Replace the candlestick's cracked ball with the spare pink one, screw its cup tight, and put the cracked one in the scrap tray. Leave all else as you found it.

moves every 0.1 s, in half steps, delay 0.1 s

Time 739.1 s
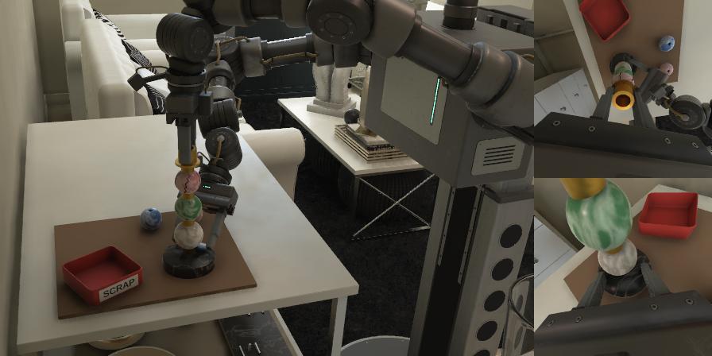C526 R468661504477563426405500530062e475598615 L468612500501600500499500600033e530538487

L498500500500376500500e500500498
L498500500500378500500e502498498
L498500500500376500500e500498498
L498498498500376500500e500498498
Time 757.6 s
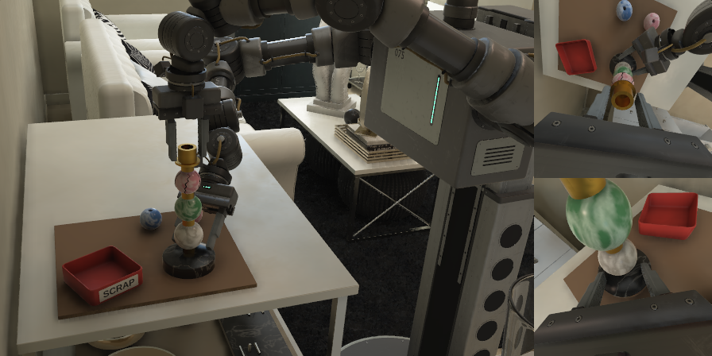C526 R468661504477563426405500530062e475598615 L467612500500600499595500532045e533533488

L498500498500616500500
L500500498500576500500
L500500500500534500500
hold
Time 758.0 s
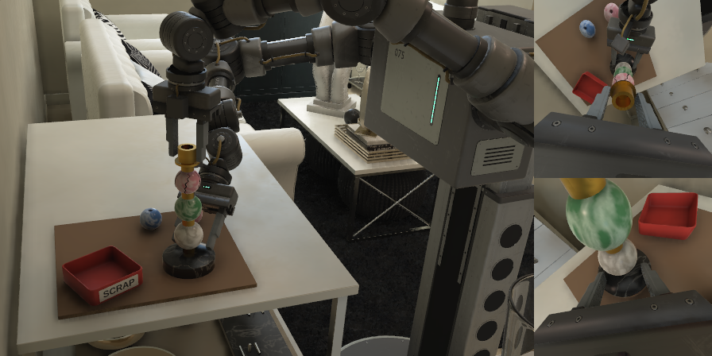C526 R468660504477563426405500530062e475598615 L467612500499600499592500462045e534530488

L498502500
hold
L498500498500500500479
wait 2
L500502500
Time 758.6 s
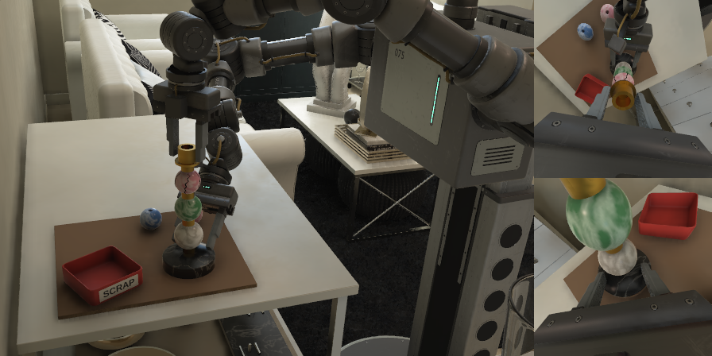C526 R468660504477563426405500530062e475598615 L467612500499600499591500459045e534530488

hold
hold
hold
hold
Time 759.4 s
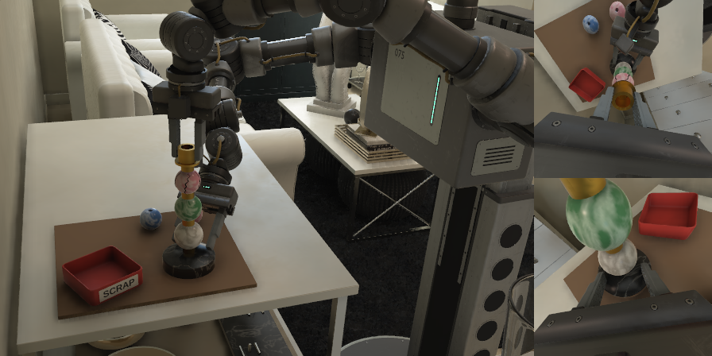C526 R468660504477563426405500530062e475598615 L467612500500600499599500485033e534531488

L500500500502376500500
L500500500502378500500
L500500500500378500500
L500500500500378500500e494514499
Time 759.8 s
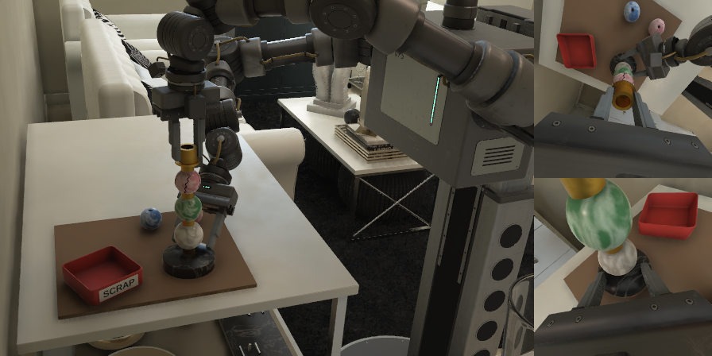C526 R468661504477563426405500530062e475598615 L467612500500600499579500562033e531536487

L500500500500378500500e498504500
L500500500500378500500e500500500
L500500500500378500500e500500500
L500500500500378500500e500500500
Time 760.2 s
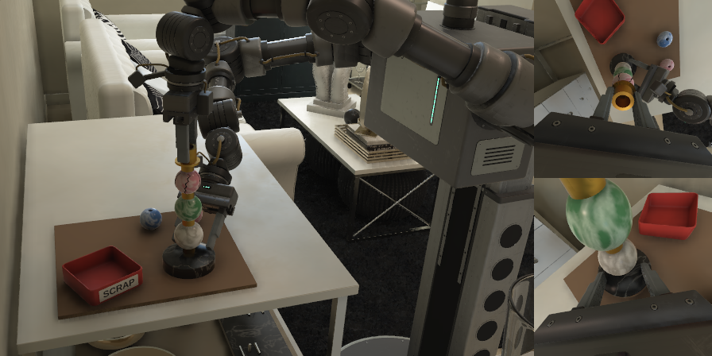C526 R468661504477563426405500530062e475598615 L467612500500600500509500600033e530538487

L500500500500378500500e500498500
L500500500500378500500e500498498
L500500500500380500500e500498498
L500500502500378500500e500500500
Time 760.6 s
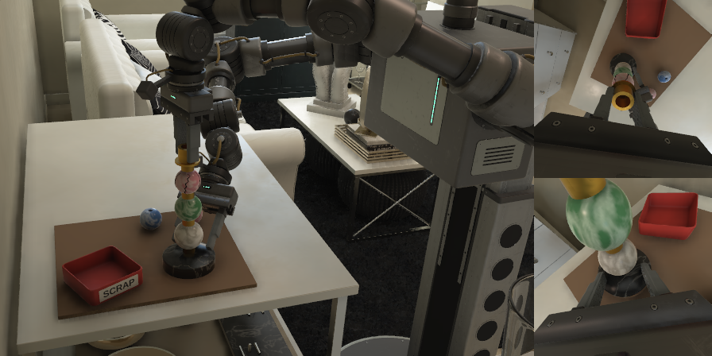C526 R468661504477563426405500530062e475598615 L467612500500600500434500575033e530538487

L500500502500376500500e500500500
L500500502500378500500e500500498
L500500500500378500500e500498498
L500500502500378500500e502498498
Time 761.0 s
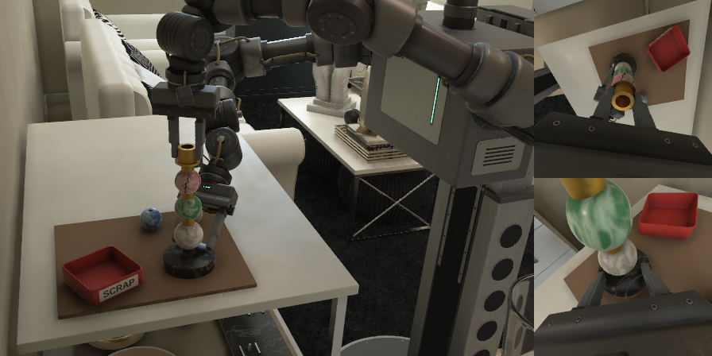C526 R468660504477563426405500530062e475598615 L467612500500600500400500503033e530538486

L500500502500378500500e502498500
L498500502500376500500e502500498
L498500500500378500500e500500500
L498500500500378500500e500500500
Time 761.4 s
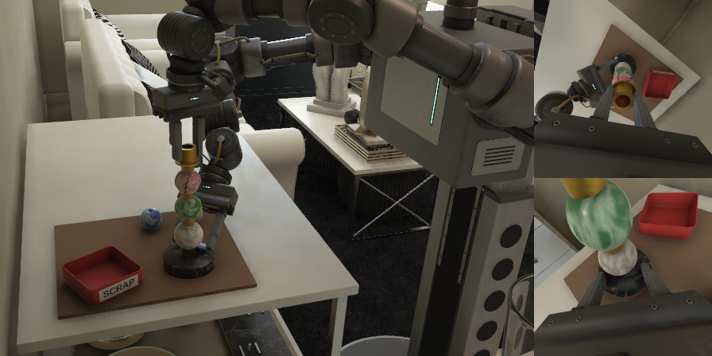C526 R468661504477563426405500530062e475598615 L467612500500600500429500429033e530538486

L498500500500378500500e500502500
L498500500500376500500e500502500
L498500500500402500500
L498500500500444500500
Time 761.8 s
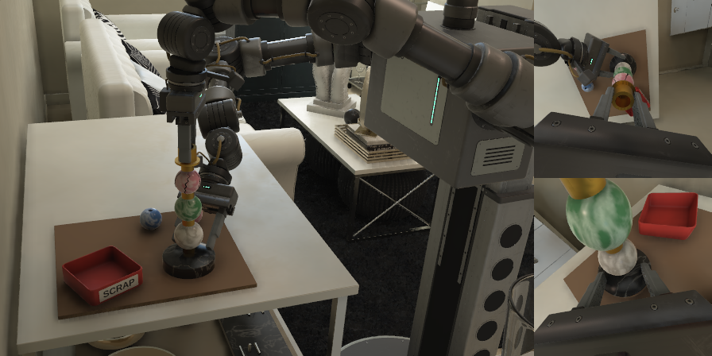C526 R468660504477563426405500530062e475598615 L467612500500600500502500400033e530538486

hold
hold
hold
L498500500500504500511
L498500500500514500500
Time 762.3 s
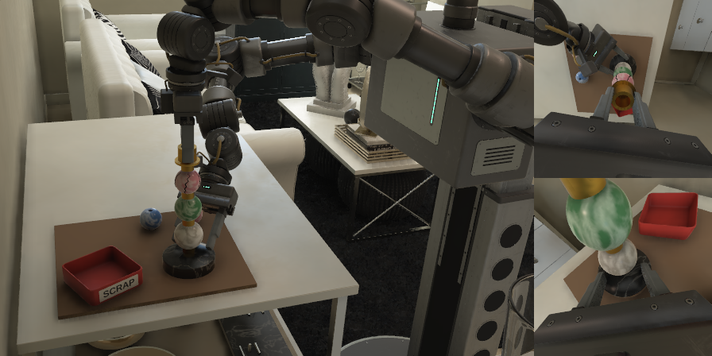C526 R468660504477563426405500530062e475598615 L467612500500600500517500401033e530539486

L498500500500550500500
L500500500500590500500e513474498
L500500500500616500500
L500500498500620500500
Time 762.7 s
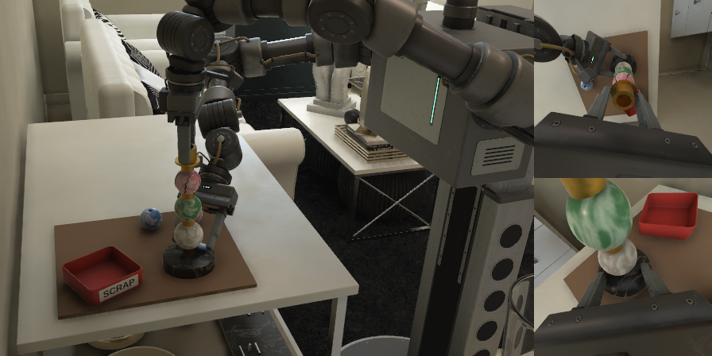C526 R468660504477563426405500530062e475598615 L467612500500600500487500401044e531537486

L500502500500622500500
L498500500500622500500e506492501
L498500500500622500500e500502500
L498500498502622500500e496506497
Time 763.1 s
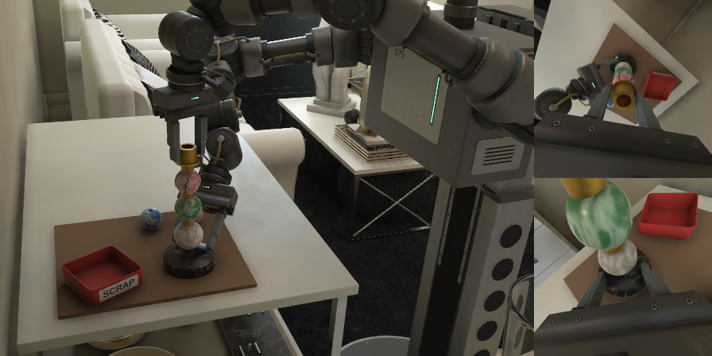C526 R468660504477563426405500530062e475598615 L467611501500600500419500441044e533532487

L498502498500622500500
L500500498500620500500e500500502
L500500500500622500500
L500500500500622500500e498504502
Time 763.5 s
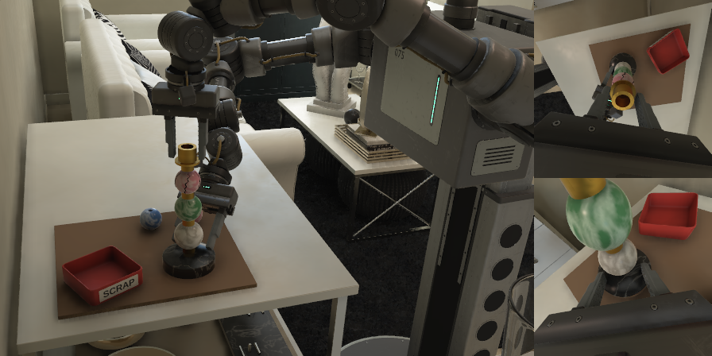C526 R468660504477563426405500530062e475598615 L467611500500600500402500518044e533533487

L498502498500622500500e499500504
L500502500500624500500e498504502
L498500500500622500500e500500502
L500500500500622500500e500500502
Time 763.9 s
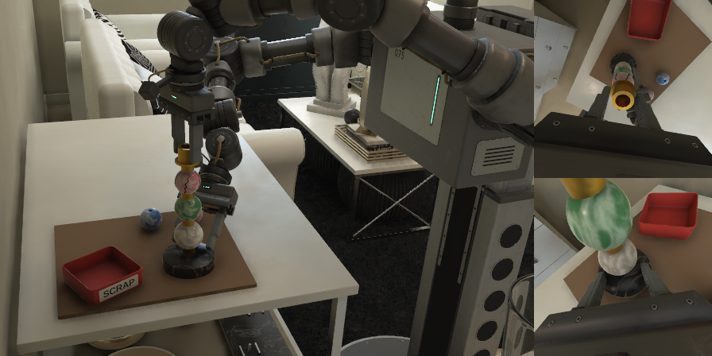C526 R468660504477563426405500530062e475598615 L467611500500600500445500583044e533533488

L498500498500622500500e500500502
L498502498500622500500e500498500
L498500500500622500500e500500500
L500500500500622500500e498502500
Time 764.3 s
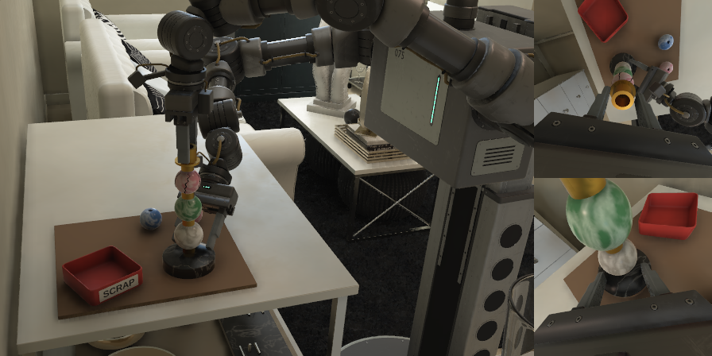C526 R468660504477563426405500530062e475598615 L467611500500600500522500597044e533533488

L500500500500624500500e500502498
L498502498500624500500e500500498
L498502498500622500500e500498500
L498500500500622500500e500500500
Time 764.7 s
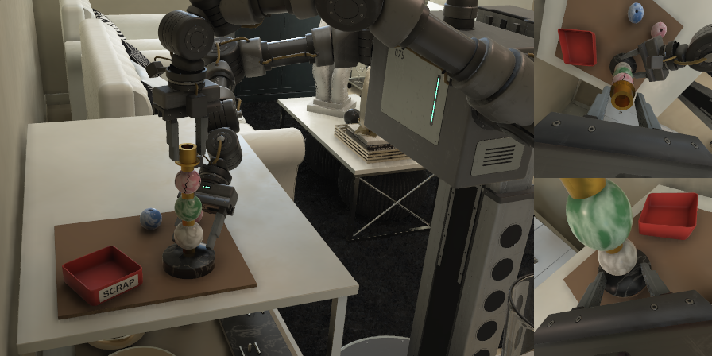C526 R468660504477563426405500530062e475598615 L467611500500600499586501551044e533533488

L500500500500620500500
L500500500500616500500
L500500498500578498500
L498500498500536498500
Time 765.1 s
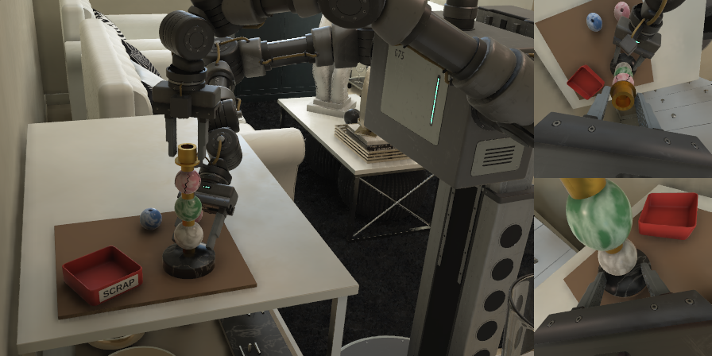C526 R468660504477563426405500530062e475598615 L467611500499600499597501474044e534531488

hold
L498502500
hold
hold
hold
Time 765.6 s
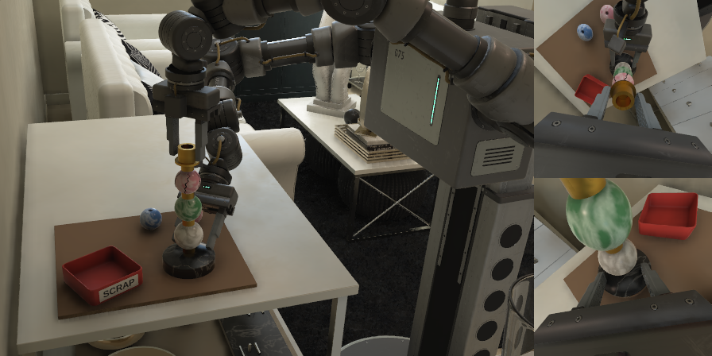C526 R468660504477563426405500530062e475598615 L467611500500600500591500459044e534531489

L500502500
hold
hold
hold
L500500500500500500479
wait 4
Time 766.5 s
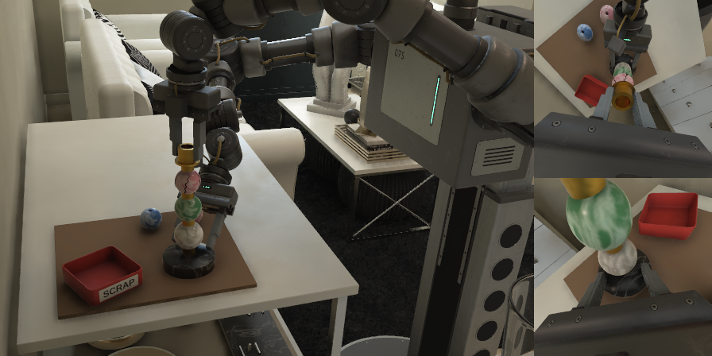C526 R468660504477563426405500530062e475598615 L468611501500600499591500459033e534531488

hold
L498500500500476500500
L498500500500432500500
L498500500500394500500
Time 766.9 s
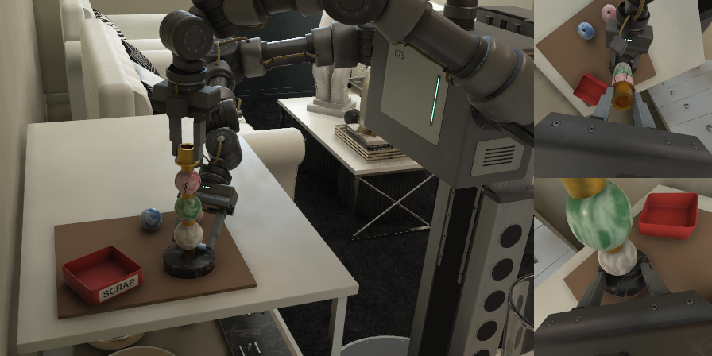C526 R468660504477563426405500530062e475598615 L468611501500600499595500468033e534531488

L498500500500380500500
L500500500500378500500e483532493
L500500498500378500500
L500500498500376500500e491518496
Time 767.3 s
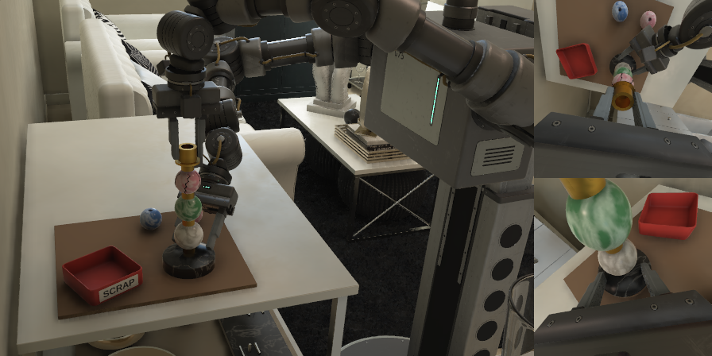C526 R468660504477563426405500530062e475598615 L467611501500600499590500544033e532535488

L502500500500376500500e498504498
L502500500500378500500e502498498
L502500500500380500500e500500500
L502500500500378500500e500500500
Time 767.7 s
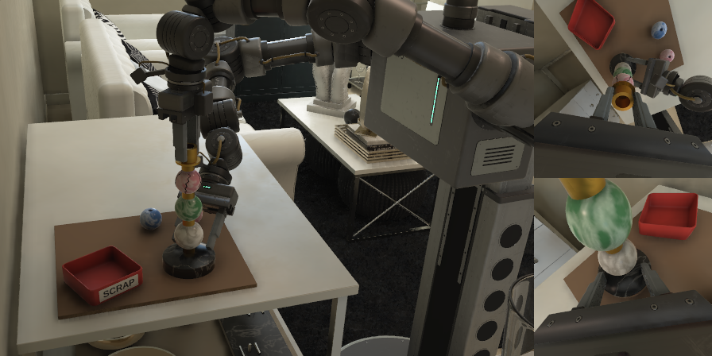C526 R468660503477563426405500530062e475598615 L467611500500600500529500596033e530538487

L502500500500378500500e498500500
L502500500500378498500e502498500
L502500502500378498500e502498502
L502500502500378498500e502498500
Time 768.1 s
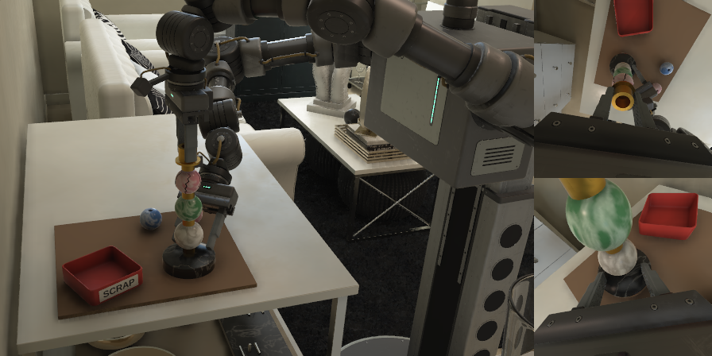C526 R468660503477563426405500530062e475598615 L467611500500600500450500586033e530538487

L502500502500380500500e500500500
L502500502500378500500e500500500
L501500504500378498500e502500500
L501500504500378498500e500498502
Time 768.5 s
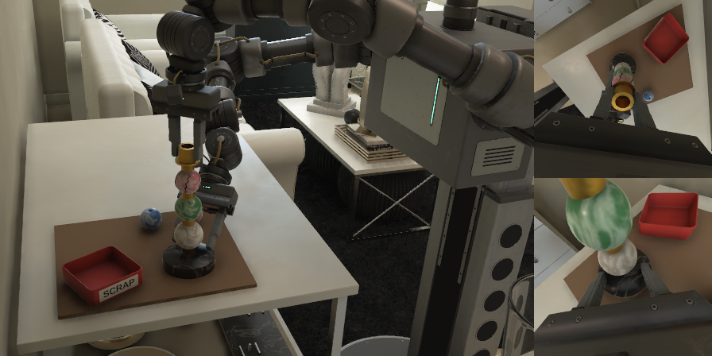C526 R468660503477563426405500530062e475598615 L467611500500600500403500522033e530538486

L499500504500380500500e500498500
L499500504500380500500e500502500
L499500504502378500500e498502502
L499500504502378500500e498502500
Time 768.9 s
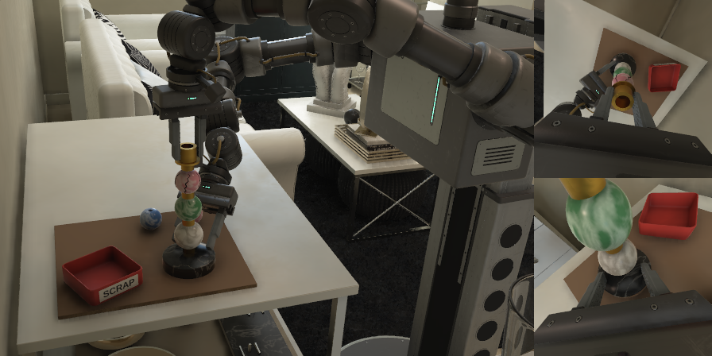C526 R468660503477563426405500530062e475598615 L468611500500600500416500445033e530538486

L497500504502378500500e497500504
L497500504500378500500e502498502
L498498502500380500500e502498502
L498496502500404500500
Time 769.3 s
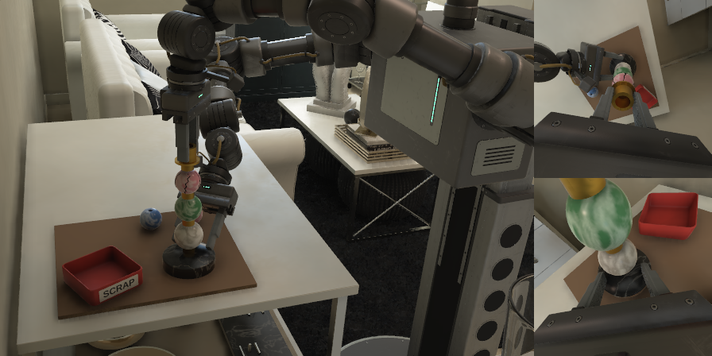C526 R468660503477563426405500530062e475598615 L468611500500600500483500401033e530538486

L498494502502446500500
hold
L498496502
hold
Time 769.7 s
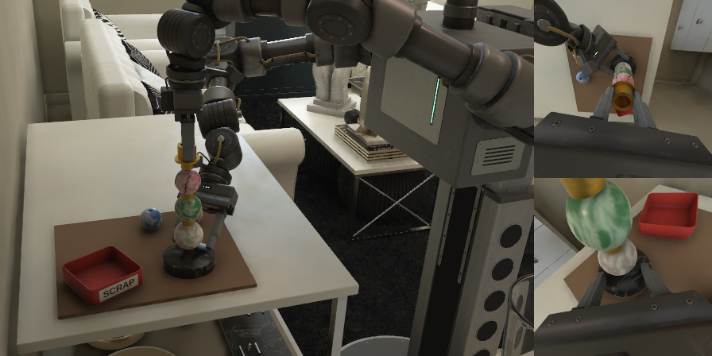C526 R468660503477563426405500530062e475598615 L468611500500600500517500401033e530538487

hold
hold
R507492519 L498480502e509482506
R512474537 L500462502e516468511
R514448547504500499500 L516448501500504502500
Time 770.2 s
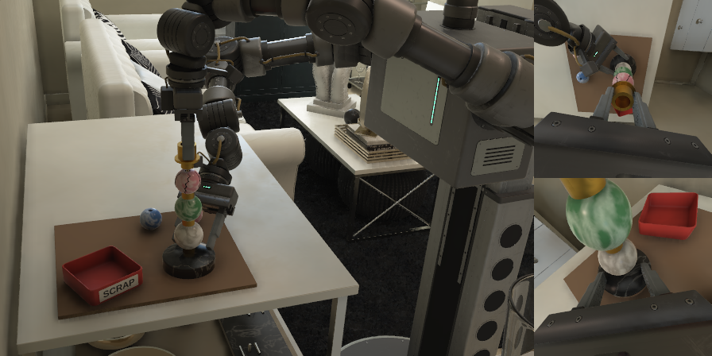C526 R469661504477564426405500530062e475598616 L467610500500600500517500401033e530538487

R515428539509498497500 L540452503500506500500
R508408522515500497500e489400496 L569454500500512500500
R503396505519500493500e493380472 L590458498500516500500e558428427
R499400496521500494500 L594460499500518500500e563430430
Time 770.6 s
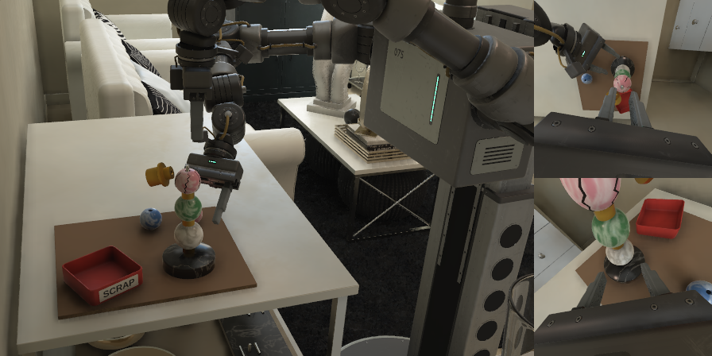C526 R471648512478567429404500529062e473586621 L474600501499600500513500401023e536528483

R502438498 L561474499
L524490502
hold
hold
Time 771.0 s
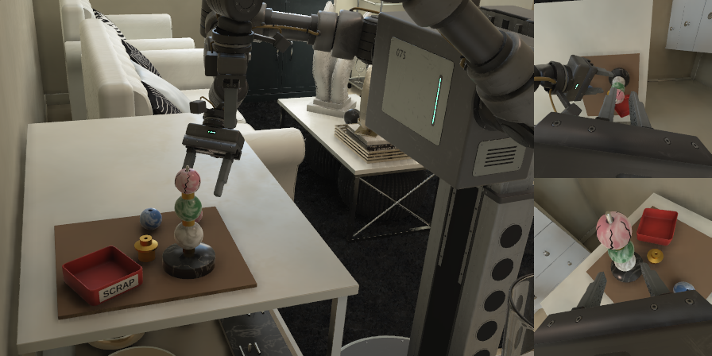C526 R472635512480574436404499529062e473571616 L487595501499600500505500400023e544519474

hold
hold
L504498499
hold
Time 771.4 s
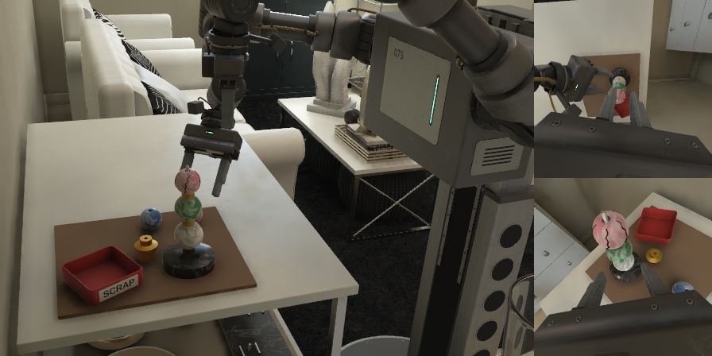C526 R471635512480574436404500529062e473571616 L486595501499600500505500400023e544519474

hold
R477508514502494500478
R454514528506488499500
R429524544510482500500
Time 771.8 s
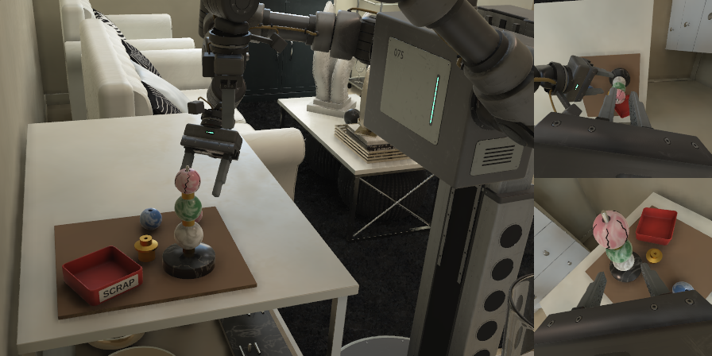C526 R470636512481574436404500528062e473571617 L486595501499600500505500400023e544519474

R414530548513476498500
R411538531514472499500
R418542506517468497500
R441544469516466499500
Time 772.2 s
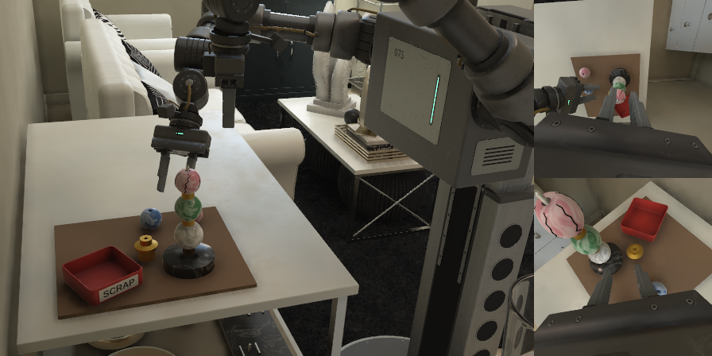C526 R455641520491579440401499514040e473573621 L486595501499600500505500400023e544519474

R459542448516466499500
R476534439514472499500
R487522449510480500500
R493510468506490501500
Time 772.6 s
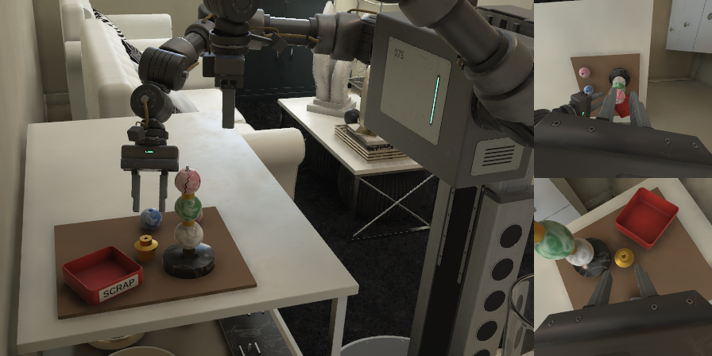C526 R446649512505585448400500491040e474574601 L486595501499600500505500400023e544519474

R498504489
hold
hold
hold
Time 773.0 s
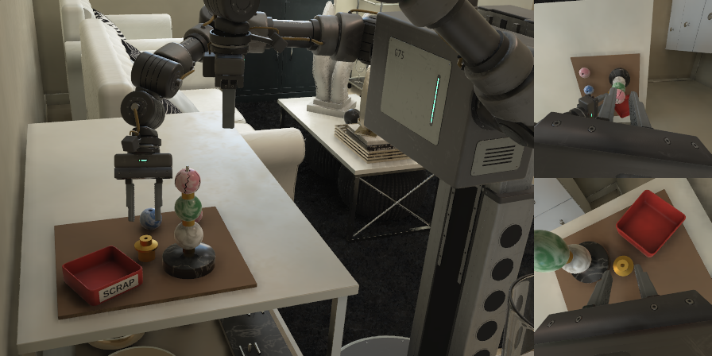C526 R445651508507587451401500487040e475574594 L486595501499600500505500400023e544519474

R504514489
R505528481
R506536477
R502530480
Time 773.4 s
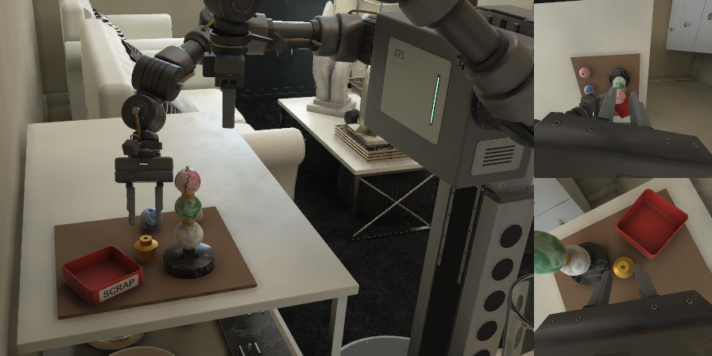C526 R445653507507587451401500487040e475575592 L486595501499600500505500400023e544519474

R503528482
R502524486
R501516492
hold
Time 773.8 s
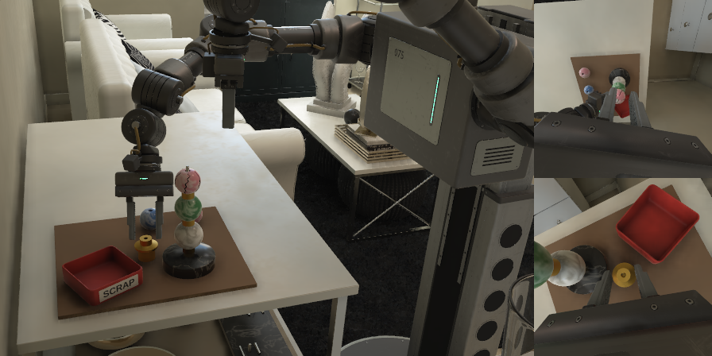C526 R446659503507587451401500487040e476579588 L486595501499600500505500400023e544519474

hold
hold
R502498500500500500473 L500500500500500500527
hold
hold
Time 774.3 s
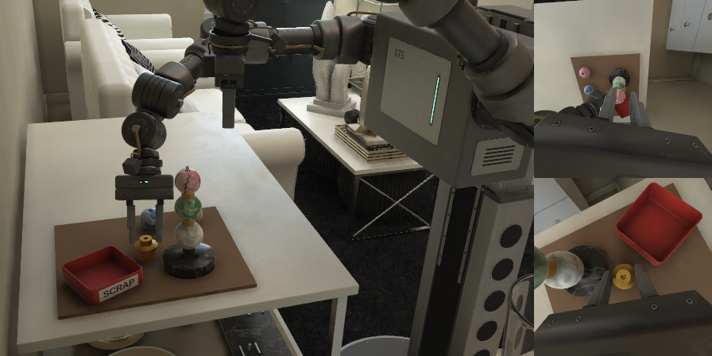C526 R446660503507587451401500487038e476580587 L486595501499600500505500400023e544519474

R500500500
hold
hold
R499486506 L501502504506500503500
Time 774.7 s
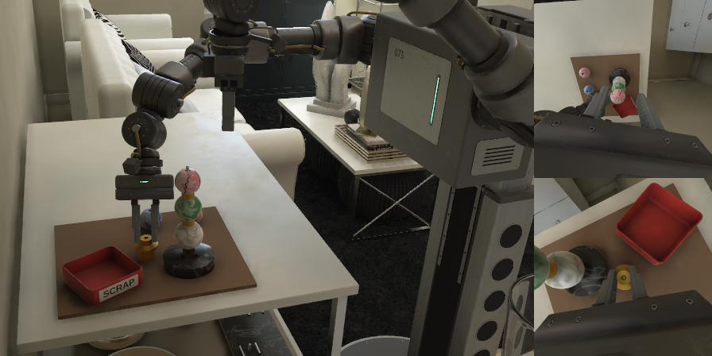C526 R446659503507587450401500487022e476580587 L486595501499600500505500400050e544519474

R498460514 L502504513517500507500
R500432524496500499500 L502508521532500514500
R510414534491500496500 L505508529543500520500
R522410545475500490500 L506508534551500523500
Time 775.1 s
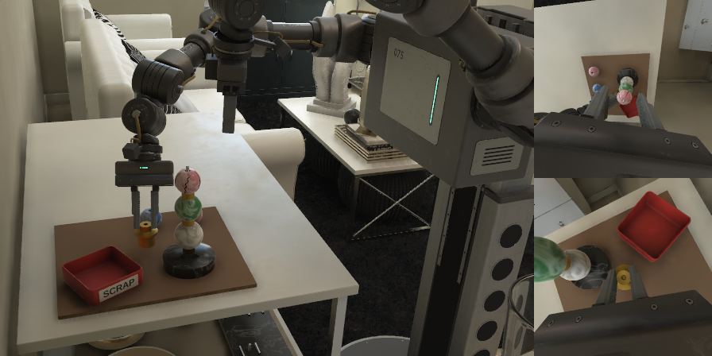C526 R446651506507586449401500487022e475576591 L486597504493599513505514401050e545522465

R537410553457498480500 L505508538555500524500
R548412563442498473500 L503506537555500524500e529584375
R555410569436500470500 L503506539555500524500e530590388
R561408568434500470500 L505504538555500524500e530596402
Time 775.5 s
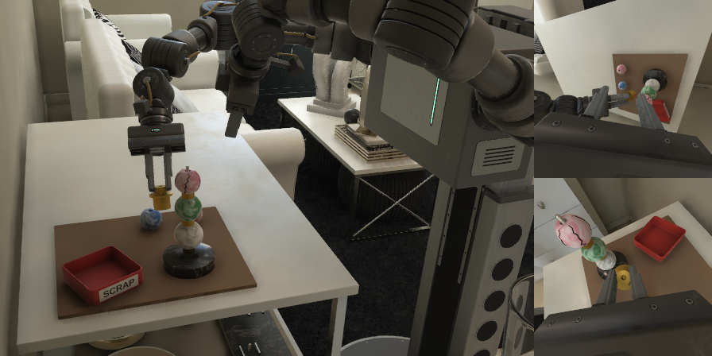C526 R453634516516567427401509486022e473576617 L486598511478586546500547412050e549535440

R566410563436498470500e541572646 L508504534557500524500
R566418552436498470500e546574620 L508502532557502524500
R561426544434498470500 L507502532557502524500
R556434540432498470500 L507502532555500524500
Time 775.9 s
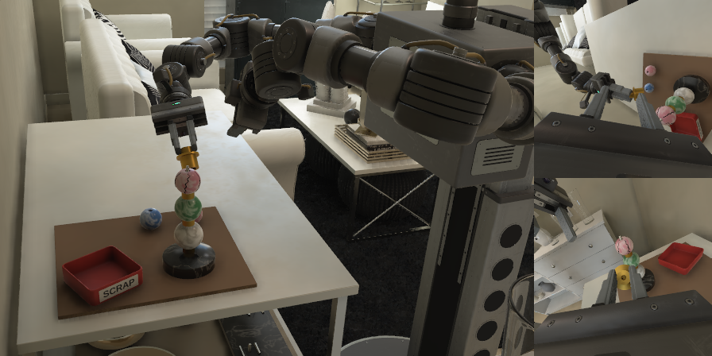C526 R465617528526528408404521480022e479588646 L488599518467560573489574434050e555554423

R554434538434498470500 L507500530555500524500
R556434539434500470500 L509500528554500526500
R560434537434500470500 L510500526552500526500e519622485
R554442536440500473500 L508498522547500521500
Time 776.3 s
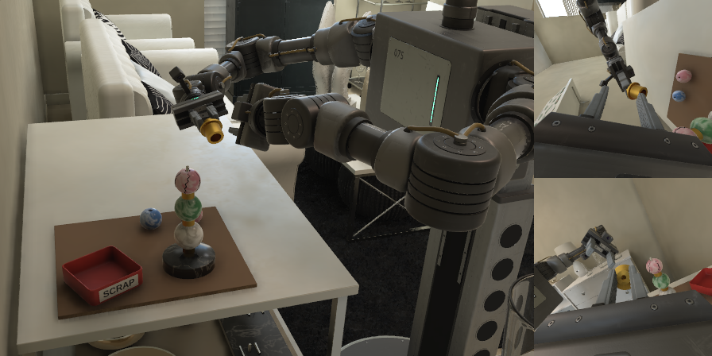C526 R475605535527483405409528469022e488605658 L489599523459525588476590463050e559578415

R543454532451500479500 L505500517538500517500
R528470523466500486500 L504500511525500510500
L503500505513500506500
hold
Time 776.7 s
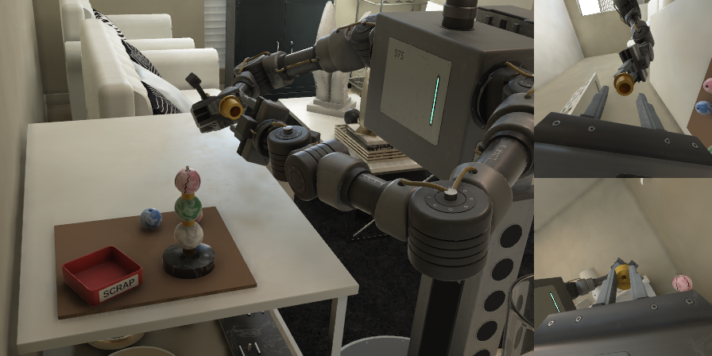C526 R483597540523453415413529461022e495619660 L490599526458501591467593483050e561595415

L500500500
hold
R500500500 L499502504
L495502519
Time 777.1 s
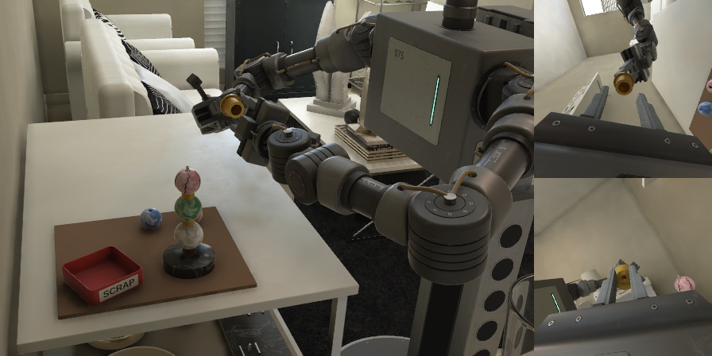C526 R483597540523453415413529460022e496620660 L490598526458500591466593485050e561597415

L488502534
L485502540
L483502538
L486500532
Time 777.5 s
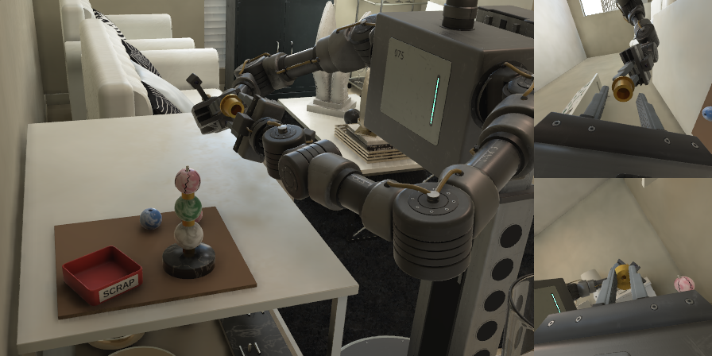C526 R483597540523453415413529460022e496620660 L488599532458500591466593485050e557598419

L489498528
L493500517
L497500508
hold
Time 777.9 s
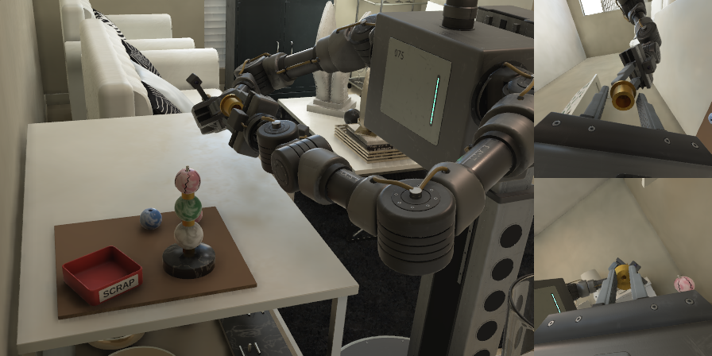C526 R483597540523453415413529460022e496620660 L485599537458500591466593485050e553599423

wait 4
L502500500
hold
hold
hold
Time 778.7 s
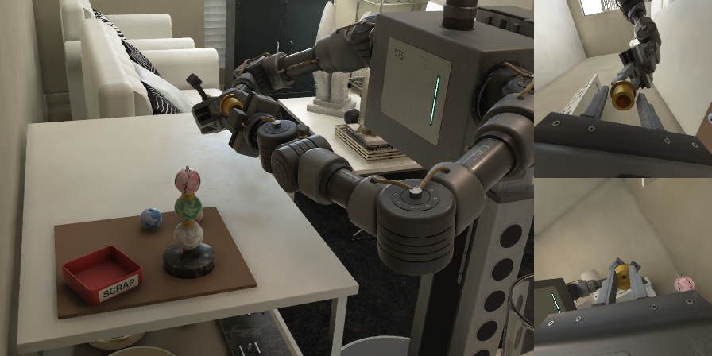C526 R483597540523453415413529460022e496620660 L486599537458500591466593485050e553599423

L500498500500500500473
hold
hold
hold
hold
